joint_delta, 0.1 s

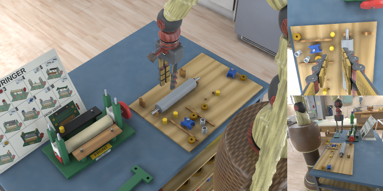R joints 2 7 40 103 1 30 88, 493 -15 1071, 0 1 -100, 100 -1 0, 28. Torso joints 413. Base. Camera -245 782 2110, 52 -47 -71, -70 -71 -4

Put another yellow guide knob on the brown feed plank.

R531532530495486446481500 B500500500
